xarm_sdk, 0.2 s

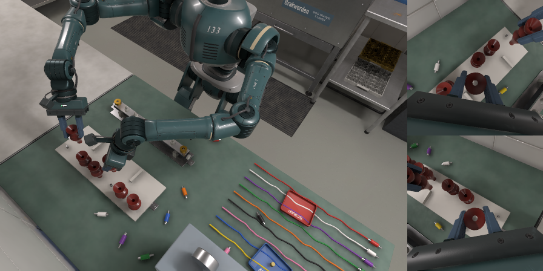R 641 -103 130, 36 34 -87, 69 -73 0, 36. L 637 64 131, 29 -41 -87, -81 -59 1, 36. Base. Camera 780 478 834, -49 -29 -82, -61 78 9
right.set_servo_cartesian([640.9, -102.8, 130.2, -179.8, -29.6, 43.2])
right.set_gripper_position(276)
left.set_servo_cartesian([636.9, 63.9, 131.4, 179.3, -29.9, -53.4])
left.set_gripper_position(277)
base.move(0.0, 0.0, 0.0)

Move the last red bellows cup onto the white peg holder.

right.set_servo_cartesian([670.1, -102.4, 106.2, -180.4, -29.6, 41.5])
right.set_gripper_position(0)
left.set_servo_cartesian([666.2, 68.9, 106.4, 179.9, -30.5, -51.7])
left.set_gripper_position(1)
base.move(-0.1, 0.1, 0.0)
